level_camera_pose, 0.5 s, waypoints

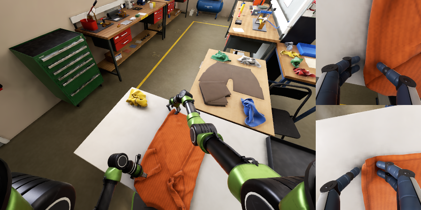R 130 848 602, -1 100 0, 87 0 -49, 38, tips 0 -28 145, 12 27 146, -12 27 146. L -123 846 126, 0 100 0, 96 0 -29, 37, tips 0 27 145, 12 -27 146, -12 -27 147. Base. Head 0 52. Camera 867, 0 79 62, 100 0 0
R533712401499600500587500451038t500500500i500500500m500500500 L469711281500600500596500471037t500500500i500500500m500500500 B500500500 E500500

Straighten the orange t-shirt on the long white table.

R532713401499600500587500451037m500501500 L469713281500600500596500471037i500499500
